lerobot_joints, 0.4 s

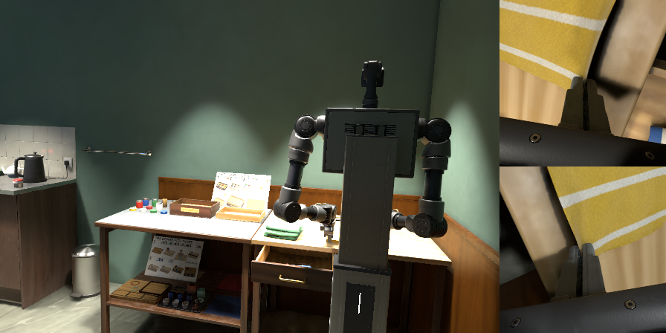R joints -13 3 -37 101 34 -58 -90, 372 -103 826, 48 7 -88, 88 0 48, 3. L joints -10 13 -42 103 29 -60 -75, 371 134 827, 48 -7 -87, -88 0 -48, 3. Torso joints 939. Base. Camera -1502 104 1423, 96 25 -12, 26 -97 3
{"right_j1.pos": -12.7, "right_j2.pos": 2.9, "right_j3.pos": -36.5, "right_j4.pos": 100.9, "right_j5.pos": 34.2, "right_j6.pos": -57.6, "right_j7.pos": -90.0, "right_grip.pos": 2, "left_j1.pos": -10.0, "left_j2.pos": 12.9, "left_j3.pos": -41.9, "left_j4.pos": 103.3, "left_j5.pos": 28.9, "left_j6.pos": -60.1, "left_j7.pos": -75.5, "left_grip.pos": 2, "t1.pos": 939.0, "forward.pos": 0.0, "left.pos": 0.0, "turn_left.pos": 0.0}

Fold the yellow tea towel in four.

{"right_j1.pos": -13.5, "right_j2.pos": 3.1, "right_j3.pos": -36.9, "right_j4.pos": 101.1, "right_j5.pos": 34.7, "right_j6.pos": -56.7, "right_j7.pos": -90.2, "right_grip.pos": 3, "left_j1.pos": -11.2, "left_j2.pos": 13.3, "left_j3.pos": -42.0, "left_j4.pos": 103.4, "left_j5.pos": 28.7, "left_j6.pos": -58.3, "left_j7.pos": -74.8, "left_grip.pos": 3, "t1.pos": 939.1, "forward.pos": 0.1, "left.pos": 0.0, "turn_left.pos": 0.0}
